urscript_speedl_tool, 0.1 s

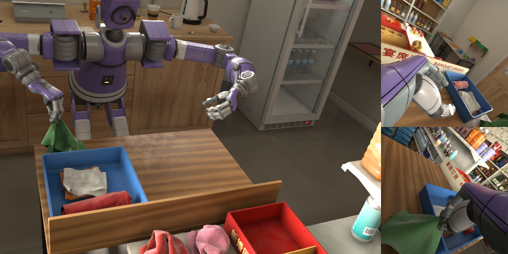R -356 754 1186, 17 97 -16, 94 -20 -26, 0, tips 14 39 125, 21 51 126, 4 51 127, -13 47 121. L 175 686 1287, -91 37 -20, -22 0 98, 40, tips 15 -19 124, 21 -75 126, 4 -74 126, -12 -75 122. Base. Camera 927, 8 52 85, 99 -16 0

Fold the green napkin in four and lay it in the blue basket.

speedl(in_tool([0.006, 0.058, -0.148, 0.09, -0.02, -0.02]), a=5) # right
rq_move(254) # right
set_thumb([0.000, 0.000, 0.000]) # right
set_index([0.000, 0.000, 0.000]) # right
set_middle([0.000, 0.000, 0.000]) # right
set_ring([0.000, 0.000, 0.000]) # right
speedl(in_tool([0.000, 0.000, 0.000, 0.00, 0.00, 0.00]), a=5) # left
rq_move(148) # left
set_thumb([0.000, 0.000, 0.000]) # left
set_index([0.000, 0.000, 0.000]) # left
set_middle([0.000, 0.000, 0.000]) # left
set_ring([0.000, 0.000, 0.000]) # left
set_base([0.000, 0.000, 0.00])
